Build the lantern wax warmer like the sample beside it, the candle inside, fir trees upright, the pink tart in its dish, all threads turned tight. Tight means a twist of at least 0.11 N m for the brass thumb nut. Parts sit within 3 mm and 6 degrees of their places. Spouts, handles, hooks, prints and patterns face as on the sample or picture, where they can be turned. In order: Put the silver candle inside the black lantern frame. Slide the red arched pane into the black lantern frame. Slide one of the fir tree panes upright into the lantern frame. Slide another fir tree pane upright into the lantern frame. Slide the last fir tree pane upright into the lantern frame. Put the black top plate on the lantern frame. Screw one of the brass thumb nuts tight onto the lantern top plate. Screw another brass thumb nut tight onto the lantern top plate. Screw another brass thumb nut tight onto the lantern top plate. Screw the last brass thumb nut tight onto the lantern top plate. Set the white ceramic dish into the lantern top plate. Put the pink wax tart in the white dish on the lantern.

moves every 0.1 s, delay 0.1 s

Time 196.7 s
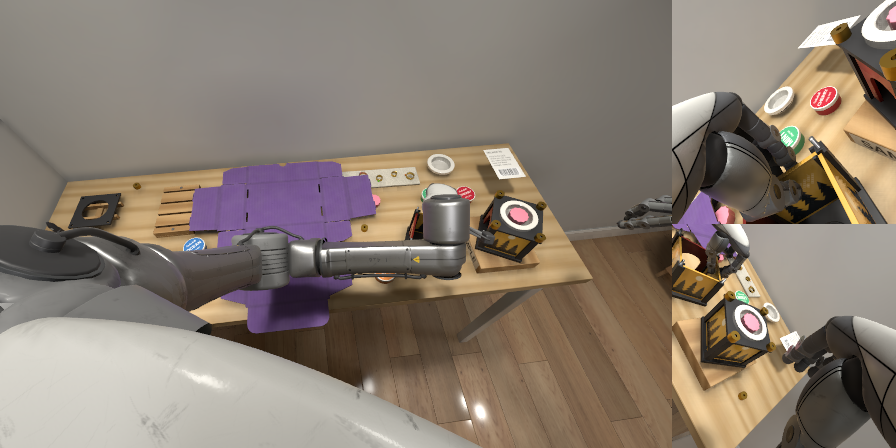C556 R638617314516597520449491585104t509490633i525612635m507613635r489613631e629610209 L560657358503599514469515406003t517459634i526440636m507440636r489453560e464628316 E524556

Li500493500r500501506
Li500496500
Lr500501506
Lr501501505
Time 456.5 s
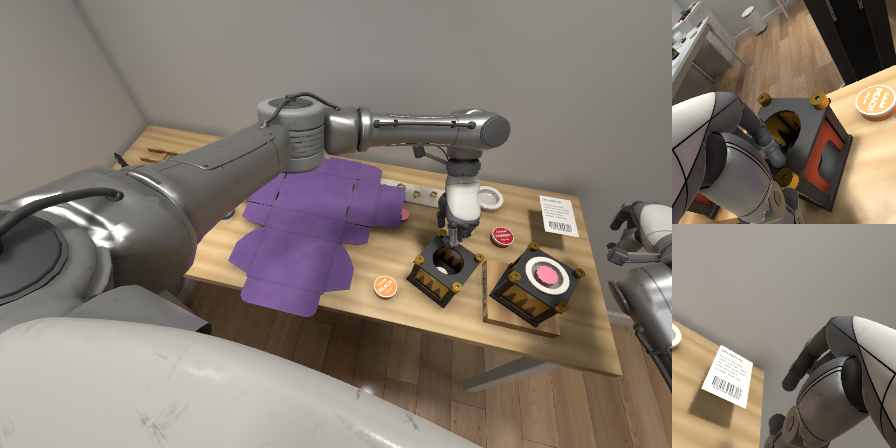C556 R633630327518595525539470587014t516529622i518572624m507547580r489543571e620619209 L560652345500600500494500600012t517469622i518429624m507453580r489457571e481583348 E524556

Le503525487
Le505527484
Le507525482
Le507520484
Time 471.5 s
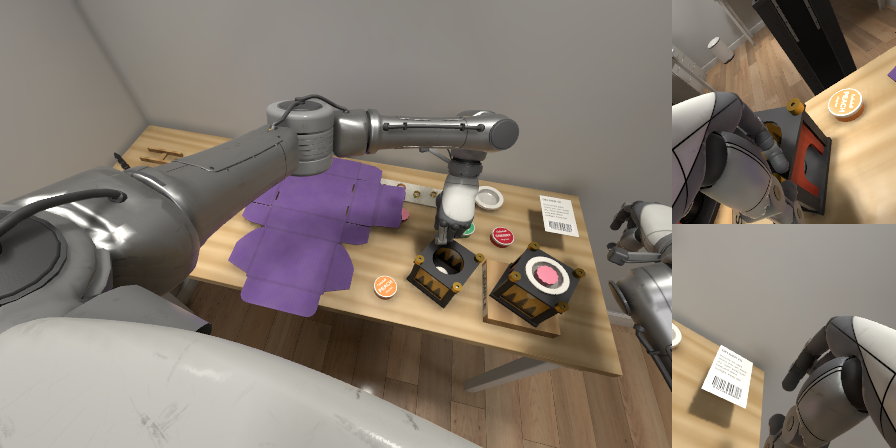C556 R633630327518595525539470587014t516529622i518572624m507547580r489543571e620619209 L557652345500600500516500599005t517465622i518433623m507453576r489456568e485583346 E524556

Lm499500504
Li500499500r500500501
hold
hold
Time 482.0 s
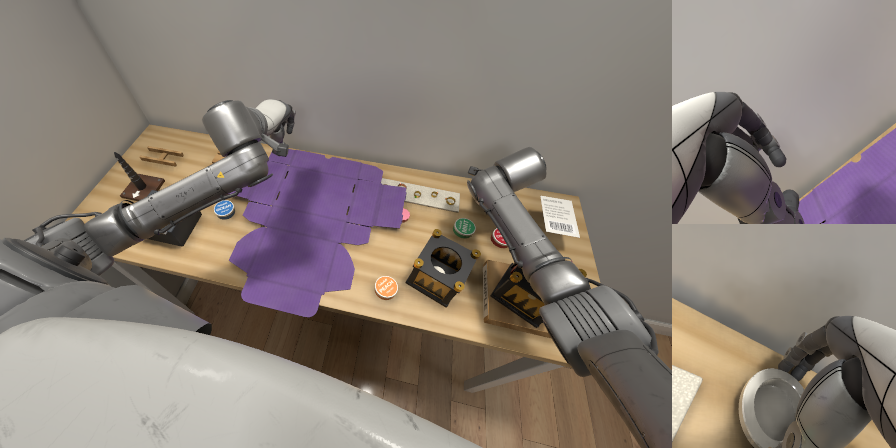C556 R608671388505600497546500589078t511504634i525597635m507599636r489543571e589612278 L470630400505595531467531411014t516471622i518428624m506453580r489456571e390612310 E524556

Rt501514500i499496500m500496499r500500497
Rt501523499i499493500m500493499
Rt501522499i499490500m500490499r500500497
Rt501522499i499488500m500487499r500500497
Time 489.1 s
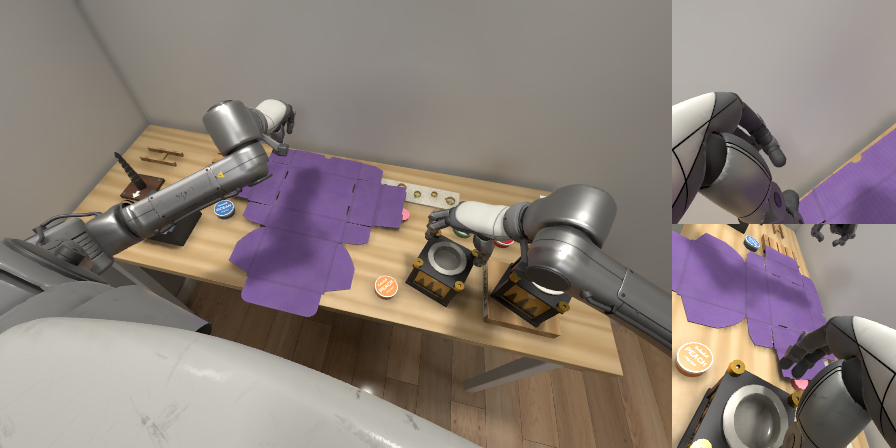C556 R559638328502600504428499569088t510499633i526603635m507603635r489544571e632598242 L470630400505595531467531411014t516471622i518428624m506453580r489456571e390612310 E524556

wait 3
Rt500499500i499502500m499494499
Rt500497500i496505500m498471491
Rt499493500i493507500m499450468
Rt499492499i493507499m500454451
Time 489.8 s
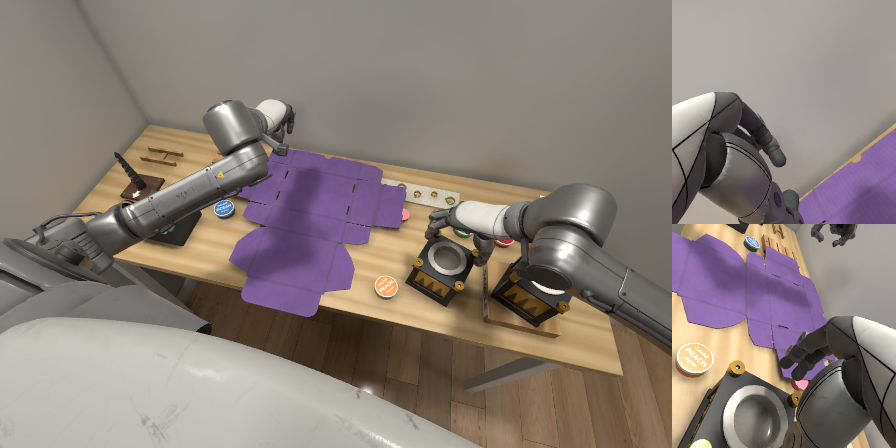C556 R559638328502600504428499569085t510498633i525605635m506593633r489544571e632598242 L470630400505595531467531411014t516471622i518428624m506453580r489456571e390612310 E524556

Ri494504499m502475456
Rm501493476
Rt500499500m500499492
hold
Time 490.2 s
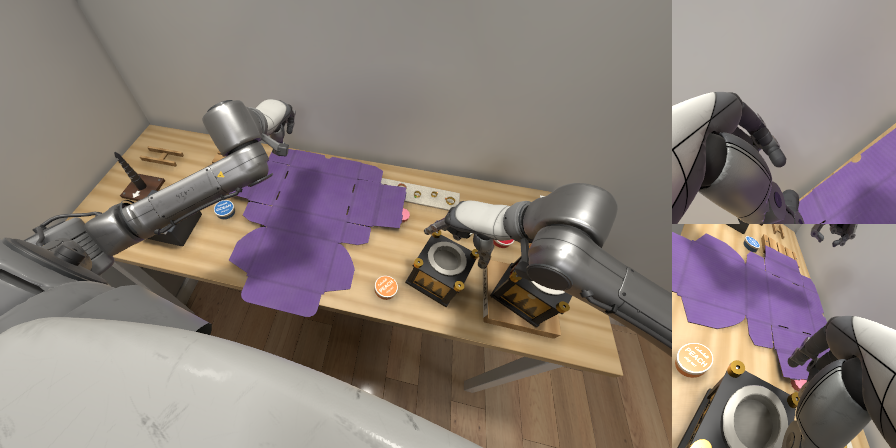C556 R559638328502600504428499569074t509490633i516612634m506548582r489544571e632598242 L470630400505595531467531411014t516471622i518428624m506453580r489456571e390612310 E524556

R500499499501501500500t501506501i500498500
R499497503503504500500t501510501i500495501
R497496509505507501500t502512501i500492501
R495495514507511501500t502511501i500491501
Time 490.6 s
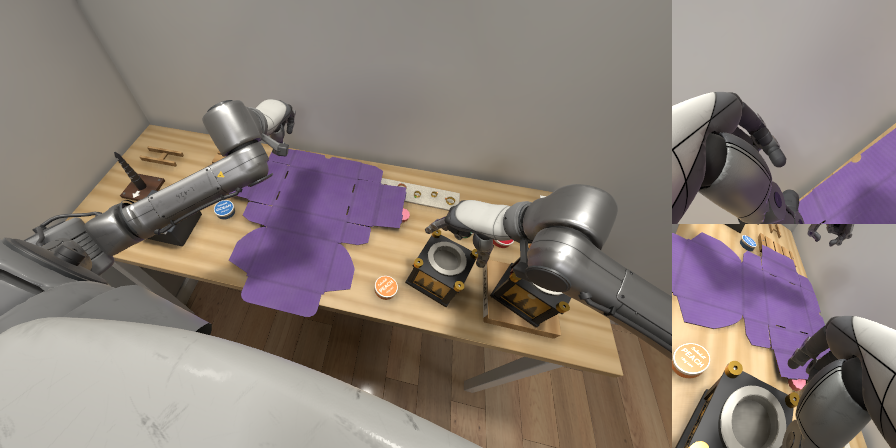C556 R559638329502600506430498571067t510495634i516610635m506547581r489544571e632599242 L470630400505595531467531411014t516471622i518428624m506453580r489456571e390612310 E524556

R493494518509514501500t502511498i500490500
R492494522509516501500t502511494i500490499
R491495525508517502500t503510491i500489495
R491496527507518502500t502508491i500489492
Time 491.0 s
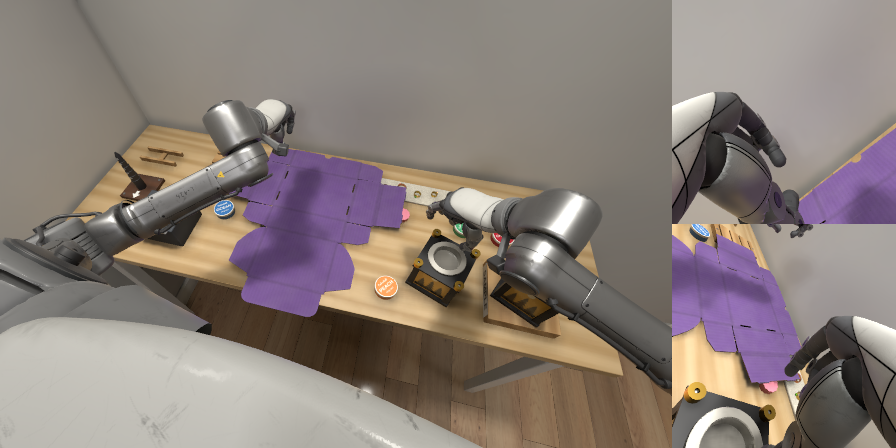C556 R556636337503599516445488583046t512510632i516597635m506547581r489544571e624609243 L470630400505595531467531411014t516471622i518428624m506453580r489456571e390612310 E524556

R490498530505518502500t501504495i500490490
R489502533503518501500t501503497i500496495
R488505534502518501500t500501499i500499499
R488512533500519499500t500503501i501497501m500500499
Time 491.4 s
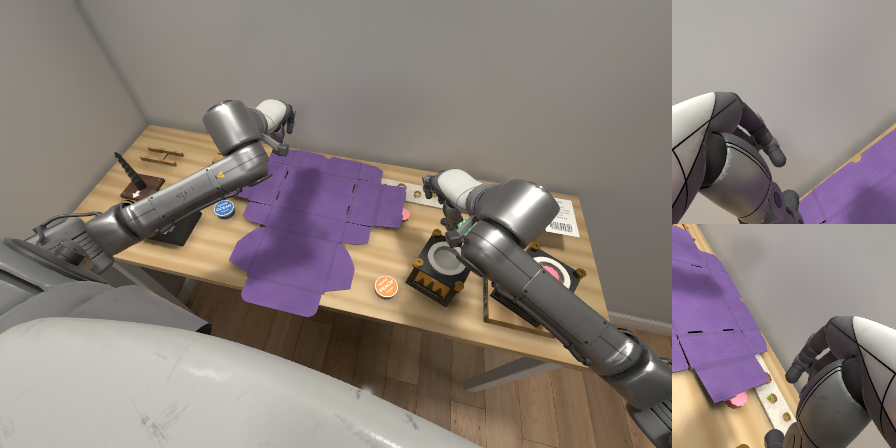C556 R552636353505597522473481594032t514518623i516584625m506547581r489544571e605620254 L470630400505595531467531411014t516471622i518428624m506453580r489456571e390612310 E524556

R489519531497518497500t499498502i500499498
R490527527495516495500t500500499i500499497
R491532524493515493500t500503500i500497499
R493535520492514492500t500500499i500500499m500500501
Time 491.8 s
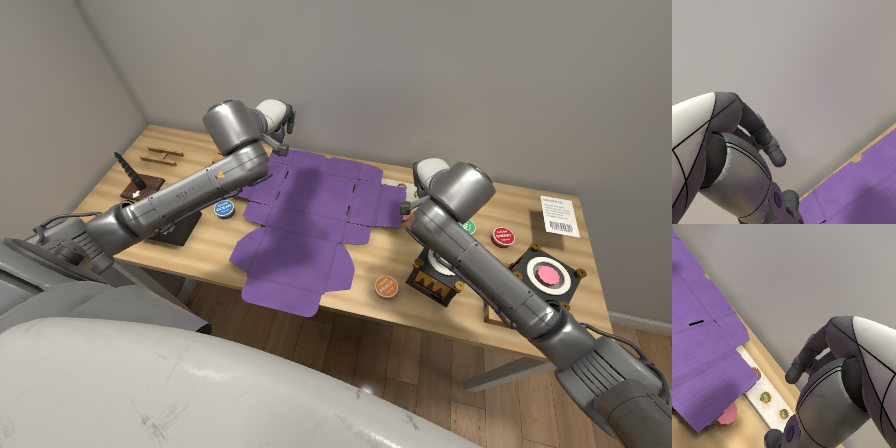C556 R548644365513598515495486599031t514518624i517583624m506547580r489544571e592623263 L470630400505595531467531411014t516471622i518428624m506453580r489456571e390612310 E524556

R493535517492513491500t500502500i500497499m501500500
R495529513493510493500t500499498i500502499
R497519509495507495500e480492517
R499510504498504497500
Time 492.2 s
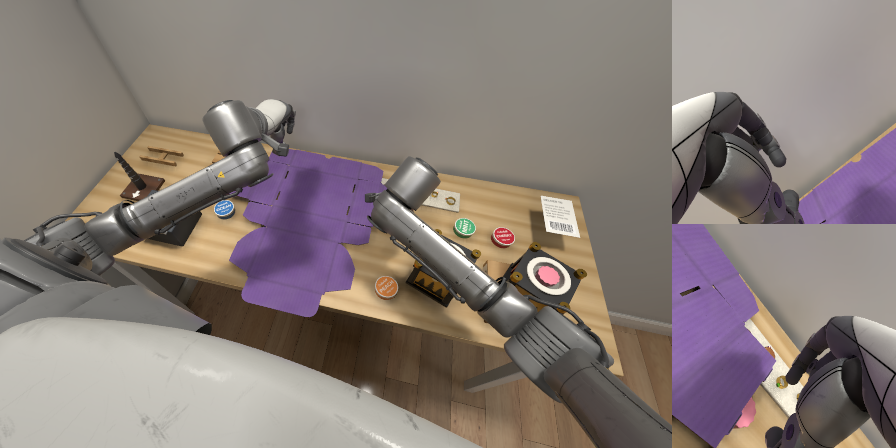C556 R546658372525597499513498599028t514520623i517581623m507547580r489544571e577621273 L470630400505595531467531411014t516471622i518428624m506453580r489456571e390612310 E524556

Rm499500500
hold
hold
R506508498
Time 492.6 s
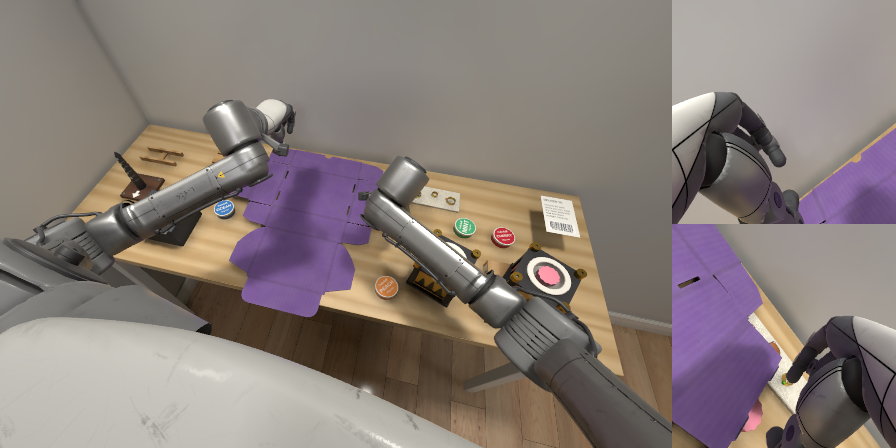C556 R546661374527596496516500599030t515519622i517583623m506547580r489544571e575620276 L470629400505595531467531411014t516471622i518428624m506453580r489456571e390612310 E524556

R512517497
R514523497
R511523497
R504521498
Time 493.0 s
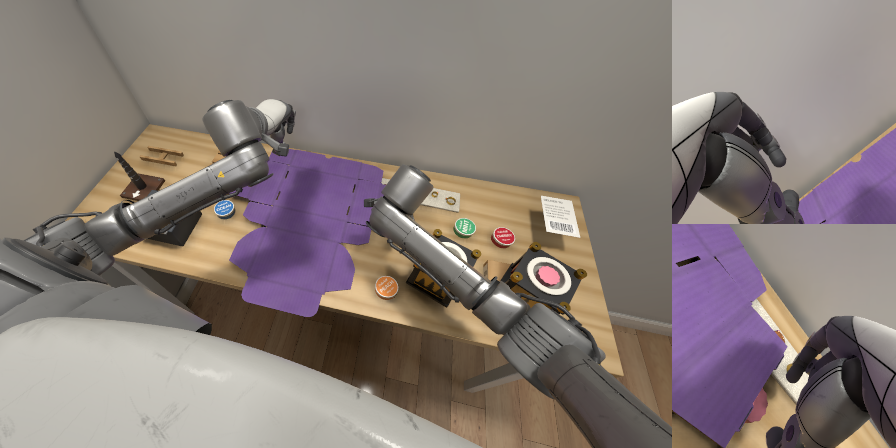C556 R550668373527596496516500599030t514519622i517583623m506547580r489544571e576621273 L470630400505595531467531411014t516471622i518428624m506453580r489456571e390612310 E524556

R497516499
R493507500
R492501500
R491499500
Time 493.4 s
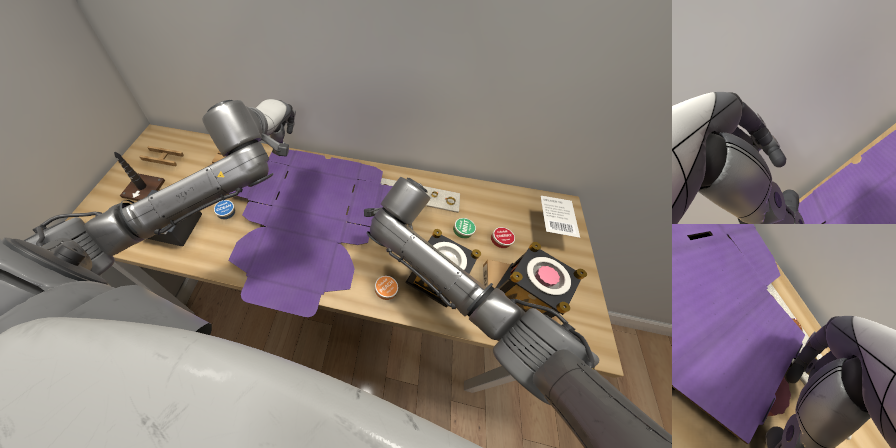C556 R549675373527596496516500599030t514519622i517583623m506547580r489544571e574623273 L470630400506595531467531411014t516471622i518428624m506453580r489456571e390612310 E524556

R492499500
R496499500
R499499499
hold
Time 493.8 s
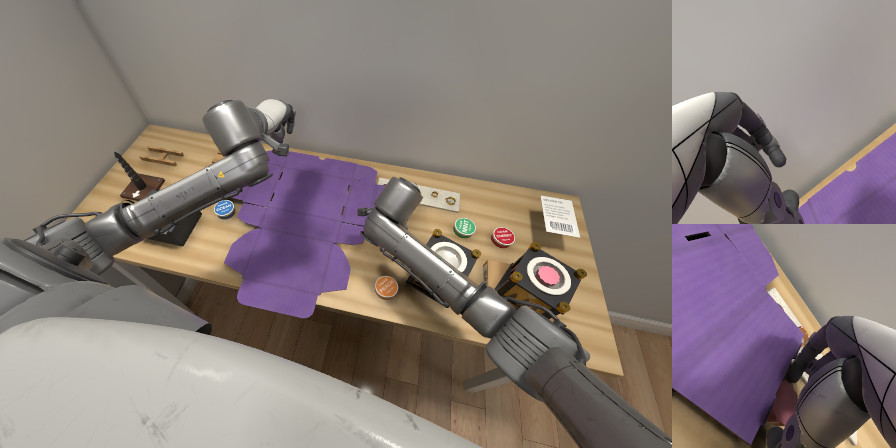C556 R546675374528596496516500599030t514519622i517583623m506547580r489544571e572623273 L470630400505595531467531411014t516471622i518428624m506453580r489456571e390612310 E524556

hold
R500499499t500502500i500498500
R499499499t501505500i500495500
hold
Ri501495500
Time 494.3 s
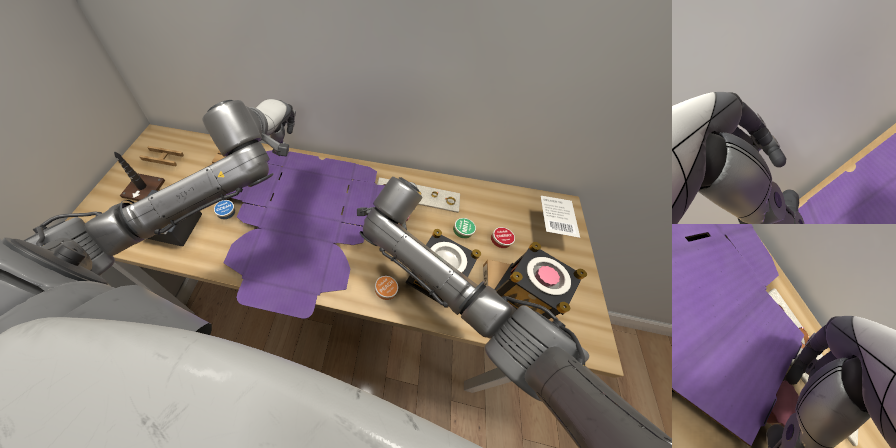C556 R546675374527596496516500599025t515523622i517579623m506547580r489544571e572623274 L470630400506595531467531411014t516471622i518428624m506453580r489456571e390612310 E524556

Rt500503500i500496500
Rt500503500i500496500
Rt500499500i500499500
Rt500502499i501497499m500500499r500500499
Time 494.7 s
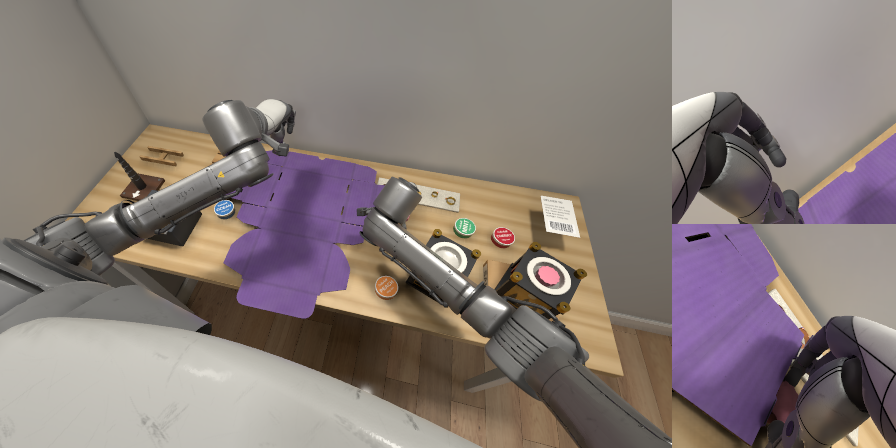C556 R546675374527596496516500599022t515524622i517577624m506547580r489544571e572623274 L470630400505595531467531411014t516471622i518428624m506453580r489456571e390612310 E524556

Rt500505499i501495498m500500496r500500497
Rt500505499
Rt500506500i500495499m501500497r500500497
Rt500506499m501500497r500500497
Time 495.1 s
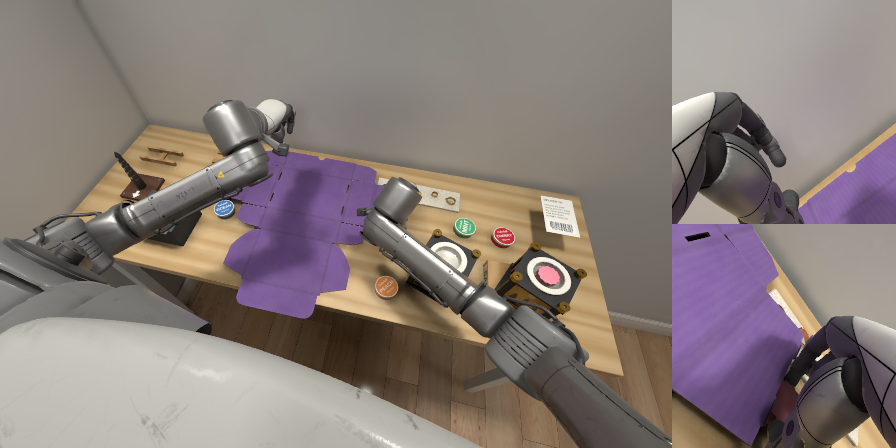C556 R546675374527596496516500599021t515524622i517576623m506547576r489544568e572623274 L470630400505595531467531411014t516471622i518428624m506453580r489456571e390612310 E524556

Rt500506499m500500497r500500497
Rt500505499i501494499m500500497r500500497
Rt500505499m500500497r500501497
hold
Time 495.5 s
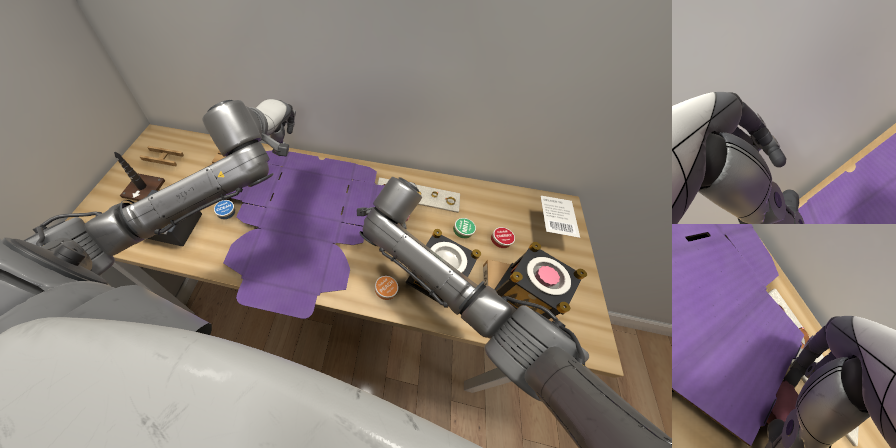C556 R546675374527596496516500599021t515525622i517576623m507547573r489544564e572623274 L470630400505595531467531411014t516471622i518428624m506453580r489456571e390612310 E524556

Rt500505499m500500497r500501497
hold
Rt500505499m500501497r500501498
R502499498
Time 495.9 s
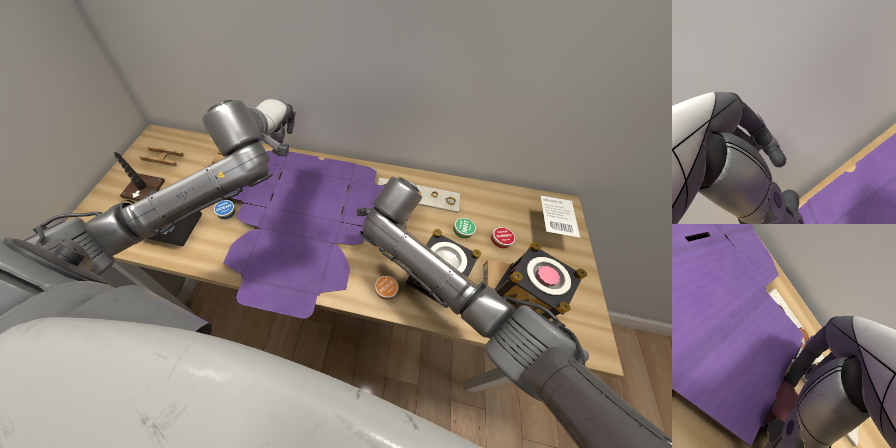C556 R546675374527596496516500599021t515525622i517576624m507547570r489545561e572623274 L470630400505595531467531411014t516471622i518428624m506453580r489456571e390611310 E524556

R508499497
R515498496e512498498
R518498496e514498498
R517499496 L501499498
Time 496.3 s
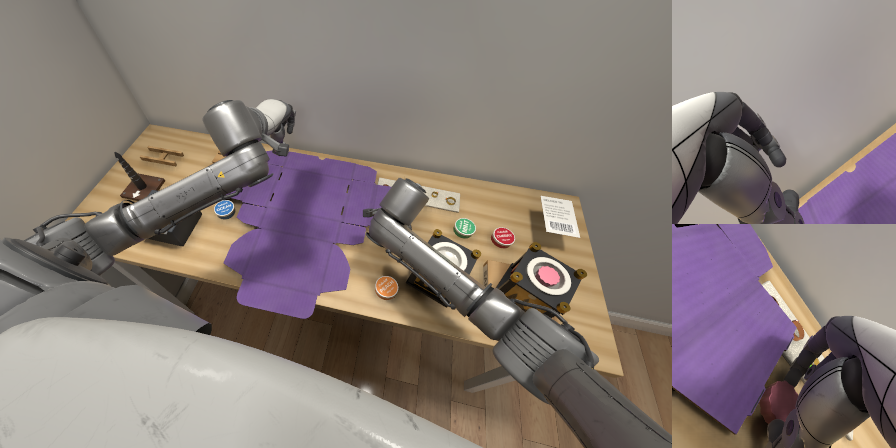C556 R550675373527596496516500599021t515525622i517576624m507548568r489546561e575623272 L470630400506595531467531411014t516471622i518428624m506453580r489456571e390612310 E524556

R510499497
hold
hold
R501499499
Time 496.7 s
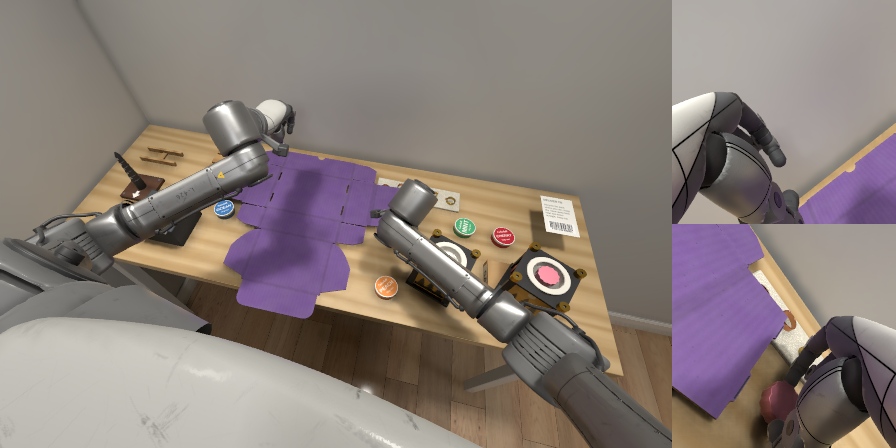C556 R553675372527596496516500599021t515525622i517576624m507548568r489546561e578623271 L470630400506595531467531411014t516471622i518428624m506453580r489456571e390612310 E524556

hold
hold
hold
R501499499
hold
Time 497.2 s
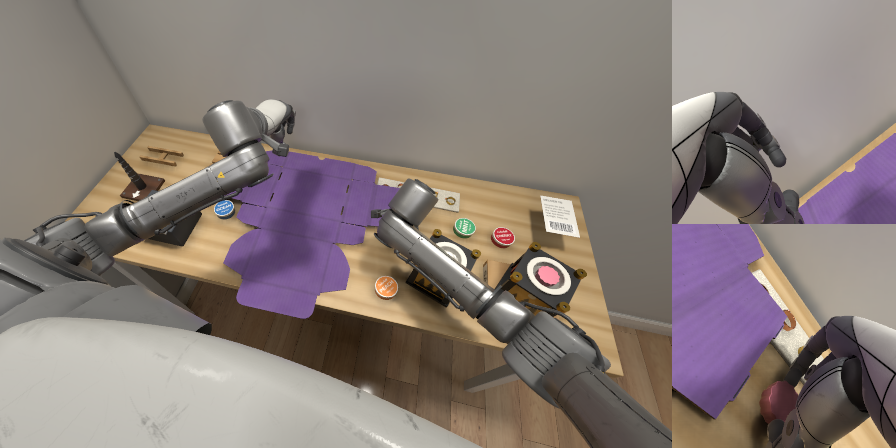C556 R553675372527596496516500599021t515525622i517576624m507548568r489546561e578623271 L470630400505595531467531411014t516471622i518428624m506453580r489456571e390612310 E524556

hold
R506489498
R510478497
R508467496501498501500
R504459494501496502500
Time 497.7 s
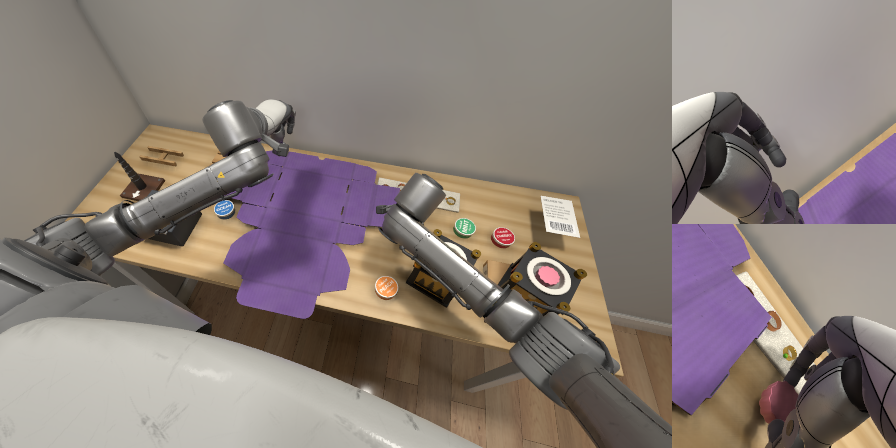C556 R556669372527596496516500599021t515525622i517576624m507548568r489546561e580622271 L470630400506595531467531411014t516471622i518428624m506453580r489456571e390612310 E524556

R503457489504492503500e525495494
R503460484506486504500
R504463481507483505500
R504466480507483505500
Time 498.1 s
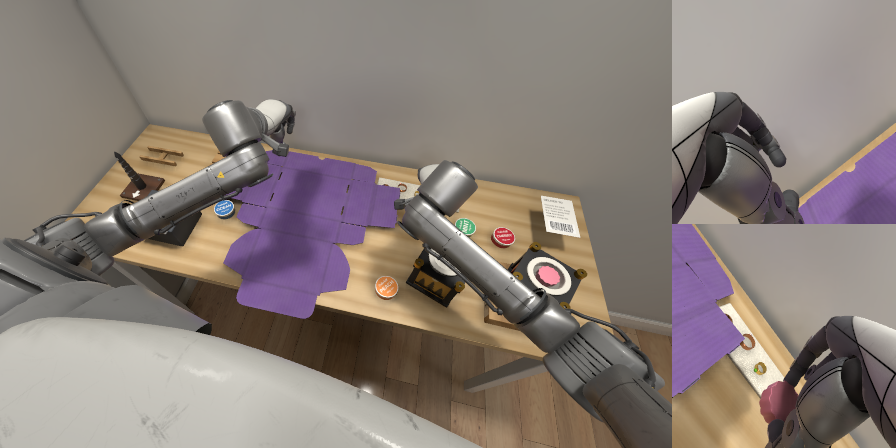C556 R557651367522597507500493600021t515525622i517576624m507548568r489546561e591621267 L470630399506595531467531411014t516471622i518428624m506453580r489456571e390612310 E524556

R504472478505482504500
R504477477504481503500
R504485475503481502500
R504492473501481500500
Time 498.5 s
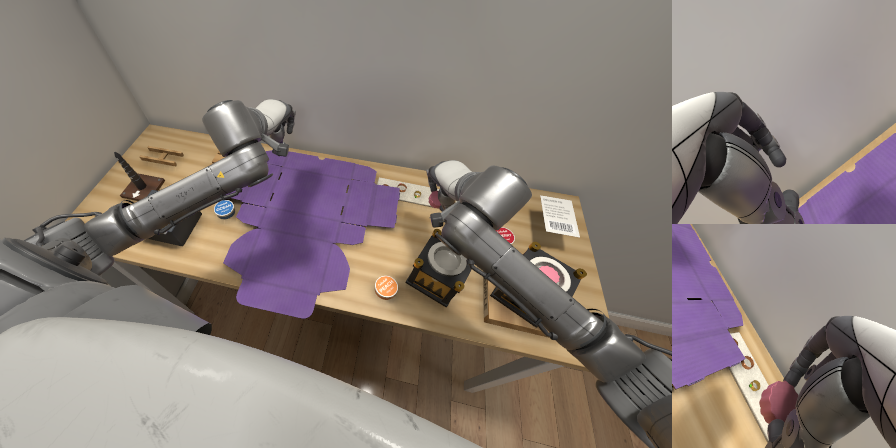C556 R558640359514597520473484595021t515525622i517576624m507548568r489546561e605619257 L470630400506595531467531411014t516471622i518428624m506453580r489456571e390612310 E524556

R504497472500481498500
R504501472499481498500
R504504473499481497500
R504505473499481496500
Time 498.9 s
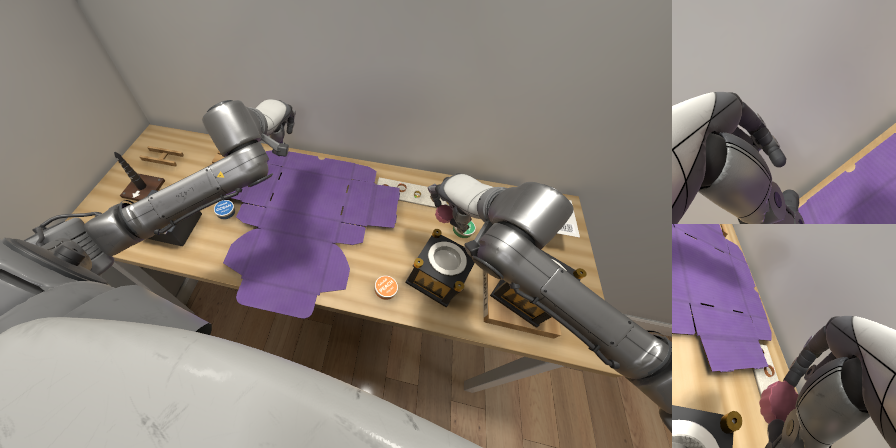C556 R559639347511596524447485583021t515525622i517576624m507548568r489546561e618613248 L470630400506595531467531411014t516471622i518428624m506453580r489456571e390612310 E524556

R503507474498482496500
R503508476497482495500
R503509478497482494500
R502510480497483494500
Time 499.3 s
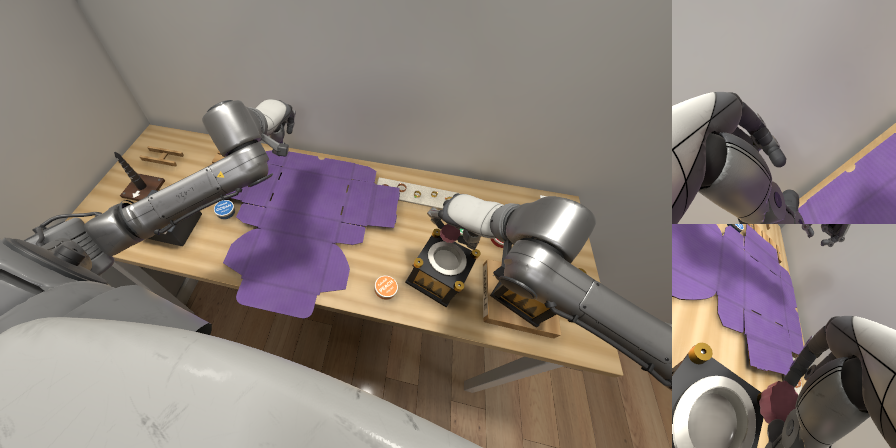C556 R560642337512596525425492566021t515525622i517576624m507548568r489546561e628605242 L470630400505595531467531411014t516471622i518428624m506453580r489456571e390612310 E524556

R502509484497487496500
R501506488497491497500
R500503493499495498500
hold
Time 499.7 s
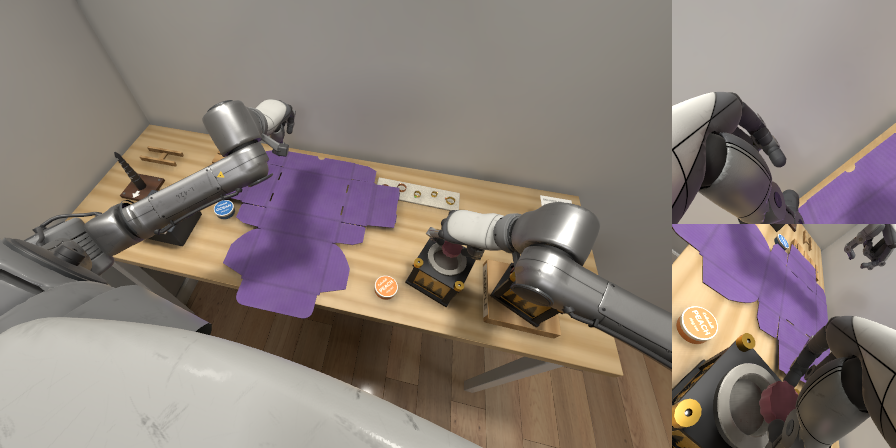C556 R561645331514596524414499552021t515525622i517576624m507548568r489546561e633598241 L470630400505595531467531411014t516471622i518428624m506453580r489456571e390612310 E524556

hold
R501499499499500500500
hold
R500499499
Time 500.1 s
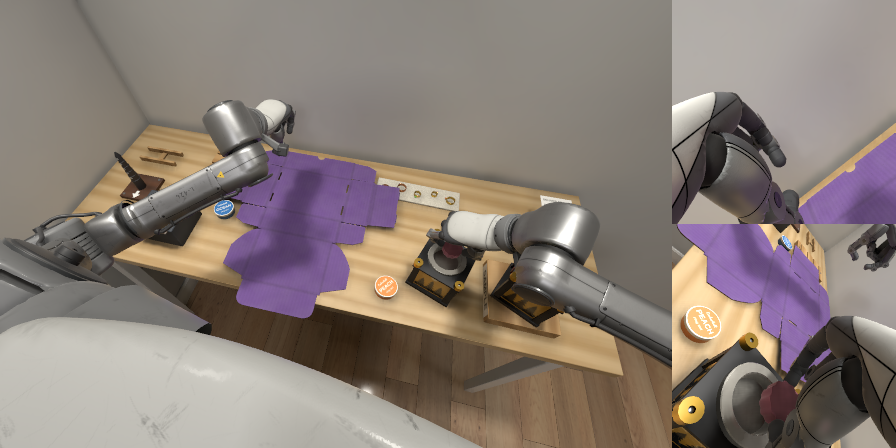C556 R561645331514596524414500551021t515525622i517576624m507548568r489546561e633597242 L470630400505595531467531411014t516471622i518428624m506453580r489456571e390612310 E524556

hold
hold
R499499499
R498499499
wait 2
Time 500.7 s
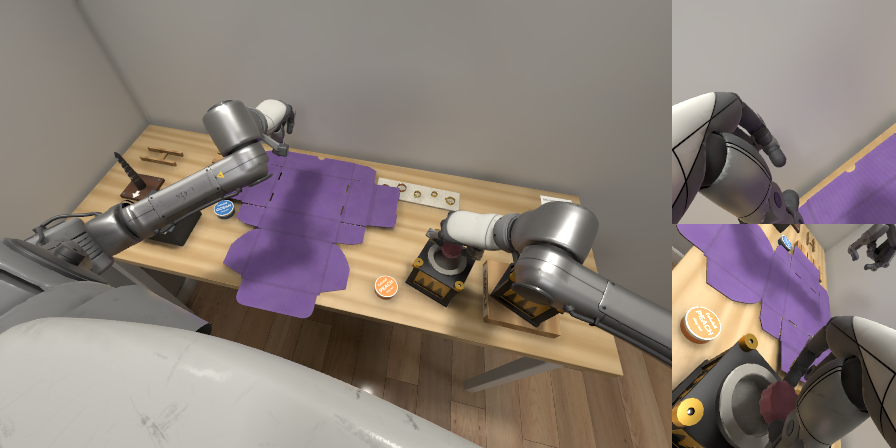C556 R560645331514596524414500551021t515525622i517576624m507548568r489546561e633597242 L470630400505595531467531411014t516471622i518428624m506453580r489456571e390612310 E524556

hold
R499504496
R498508493499500500500
R498509494
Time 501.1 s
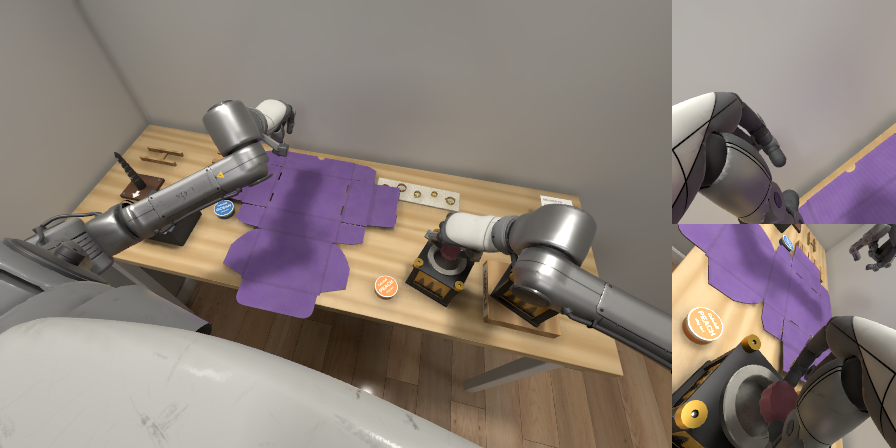C556 R560647330514596523414500551021t515525622i517576624m507548568r489546561e633598241 L470630400505595531467531411014t516471622i518428624m506453580r489456571e390612310 E524556

R499508496
R500507498
R500507499
hold
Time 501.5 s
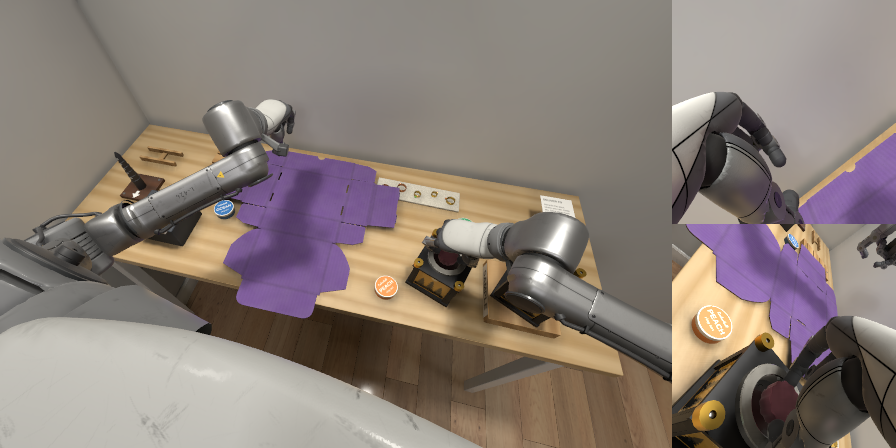C556 R560651329514596523414500551021t515524622i517575623m507548568r489546561e632600240 L470630400505595531467531411014t516471622i518428624m506453580r489456571e390612310 E524556

hold
R500499499
hold
hold
hold
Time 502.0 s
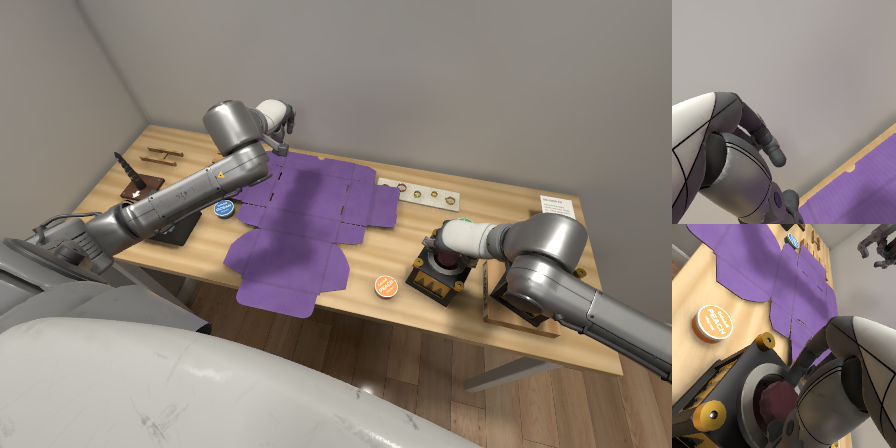C556 R559650329514596523414500551021t515524622i517575623m507548568r489546561e632600240 L470630400505595531467531411014t516471622i518428624m506453580r489456571e390612310 E524556

Ri501495498r500501500
Rt500502500i500498500
Rt500499500i500501500r500499500
Rr500499500
Rt500499500i500501500
Rt500499500i500501500
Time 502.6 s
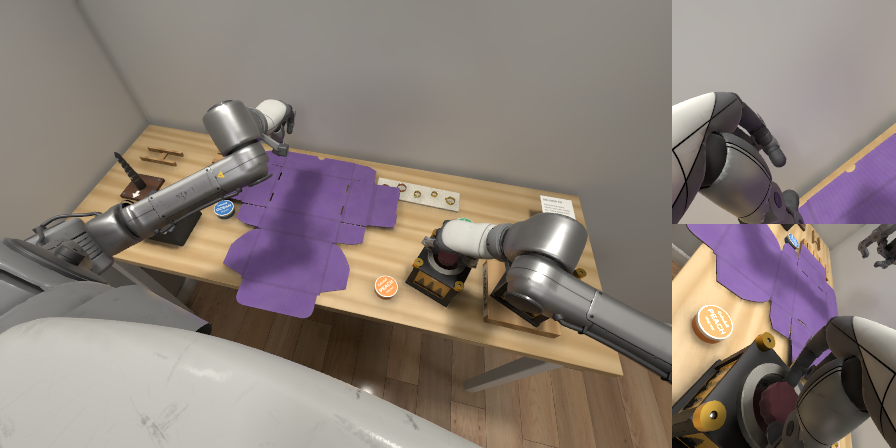C556 R559650329514596523414500551023t515523622i517576623m507548568r489546561e632600241 L470630400505595531467531411014t516471622i518428624m506453580r489456571e390612310 E524556

Rt500499500i500502500
hold
Rt500499500i500502500
hold
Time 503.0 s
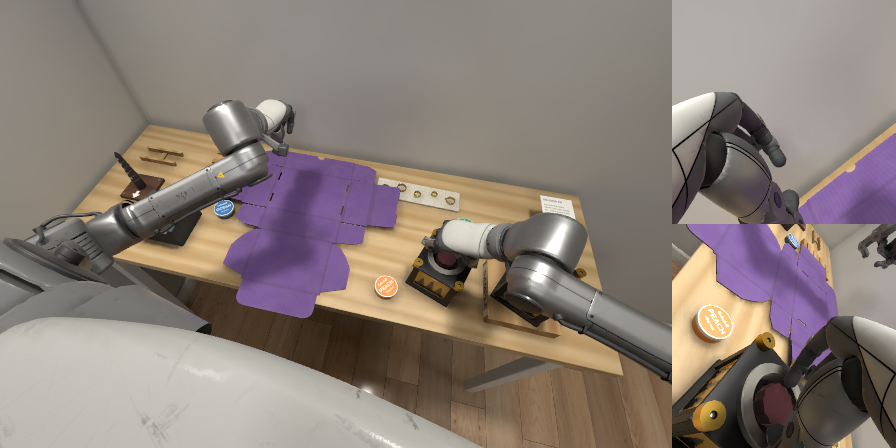C556 R559650329514596523414500551025t515522622i517577623m507548568r489546561e632600241 L470630400505595531467531411014t516471622i518428624m506453580r489456571e390612310 E524556

R500500499i499502501
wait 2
R500490499t499498500i499505501
R501479499t499494503i499511503m500499505r500499504
R506468499t498490507i500511506m500499506r500498506
R512461500t497489510i500509508m500500507r500498507
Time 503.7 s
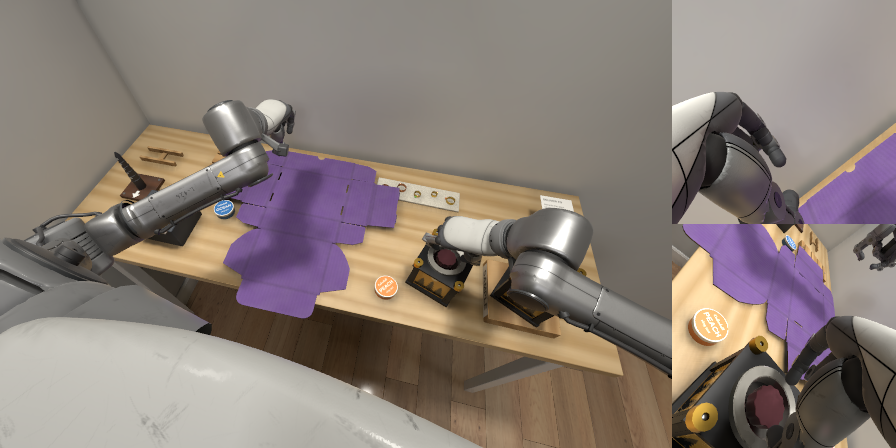C556 R560646329514596523414500551030t514519623i516582625m507548569r489545561e633598241 L470630400505595531467531411014t516471622i518428624m506453580r489456571e390612310 E524556

R519463502t497490508i500504507m500500507r500499506
R525468503i500503505m500500506r500500505
R523475503t500498500
R518482502t500499500
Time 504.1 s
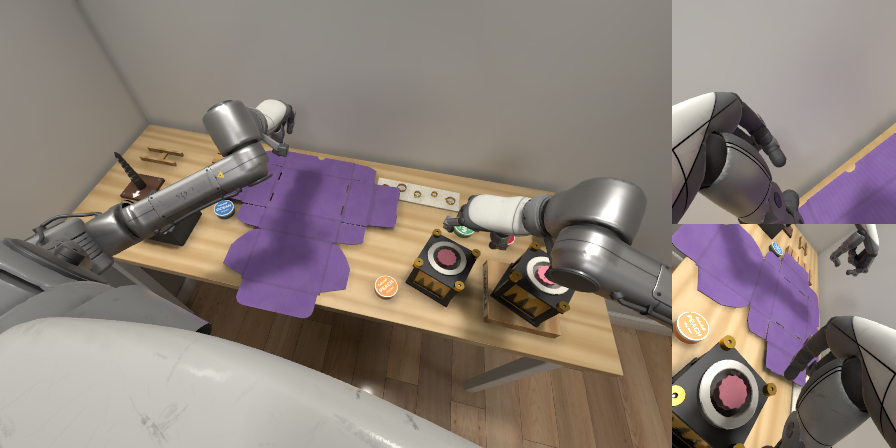C556 R569629330514596523414500551048t511506633i516593634m507547579r489543570e641582241 L470630400505595531467531411014t516471622i518428624m506453580r489456571e390612310 E524556

R509491500t500502500
hold
R500499499
hold
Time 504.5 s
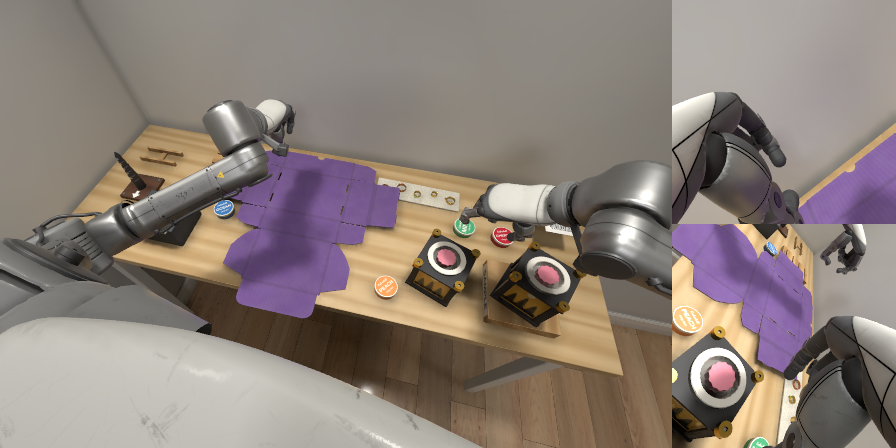C556 R572626331514596523414500551047t512507633i516593635m507547580r489544571e642580240 L470630400505595531467531411014t516471622i518428624m506453580r489456571e390612310 E524556

hold
Rm500500501
hold
hold
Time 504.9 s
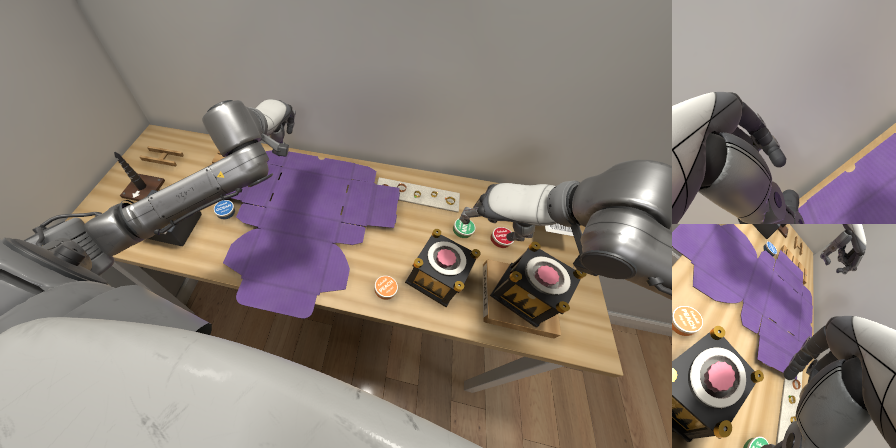C556 R572626331514596523414500551046t512508633i516593635m507547580r489544571e642579240 L470630400505595531467531411014t516471622i518428624m506453580r489456571e390612310 E524556

hold
hold
hold
hold
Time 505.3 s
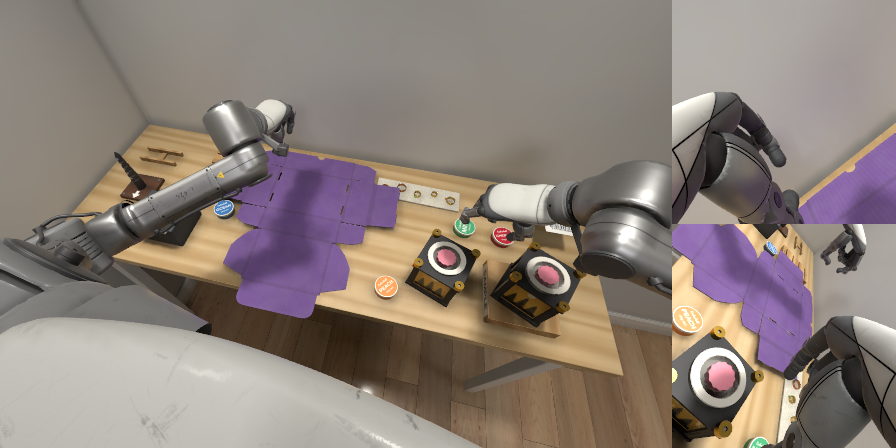C556 R572626331514596523414500551046t512508633i516593635m507547580r489544571e642580240 L470630400505595531467531411014t516471622i518428624m506453580r489456571e390612310 E524556

done
